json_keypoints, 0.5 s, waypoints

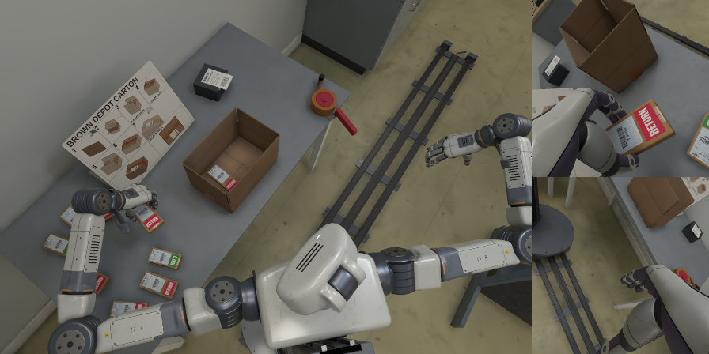R 379 -546 234, -4 -17 -98, 23 96 -18, 96, tips 15 -12 123, 21 106 124, 4 107 125, -12 107 122, -28 104 102. L 389 449 197, -9 13 -99, -58 80 16, 53, tips 15 -9 125, 24 -77 125, 6 -77 125, -10 -42 56, -22 -42 51. Base. Camera 8 160 1227, 39 -10 -92, -17 -98 3
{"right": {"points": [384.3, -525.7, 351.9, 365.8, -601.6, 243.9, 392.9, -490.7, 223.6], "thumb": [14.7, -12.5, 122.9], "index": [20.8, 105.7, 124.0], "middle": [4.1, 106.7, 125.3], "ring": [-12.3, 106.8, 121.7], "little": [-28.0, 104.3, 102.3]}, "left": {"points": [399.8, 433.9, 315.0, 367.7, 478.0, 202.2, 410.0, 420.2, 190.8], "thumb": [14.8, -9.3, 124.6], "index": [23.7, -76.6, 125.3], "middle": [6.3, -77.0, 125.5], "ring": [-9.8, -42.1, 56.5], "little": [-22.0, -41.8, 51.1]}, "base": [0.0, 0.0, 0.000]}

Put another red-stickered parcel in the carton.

{"right": {"points": [384.4, -525.8, 351.9, 365.9, -601.6, 243.8, 393.1, -490.7, 223.6], "thumb": [14.7, -12.6, 123.3], "index": [20.7, 106.1, 124.6], "middle": [4.0, 107.0, 125.3], "little": [-28.6, 104.2, 102.5]}, "left": {"points": [466.8, 283.0, 385.9, 431.1, 326.1, 275.9, 466.4, 282.5, 262.5], "thumb": [15.5, -24.8, 123.5], "index": [22.9, -68.3, 124.2], "middle": [6.2, -69.6, 124.0], "ring": [-10.0, -41.4, 57.1], "little": [-21.4, -41.0, 51.7]}}
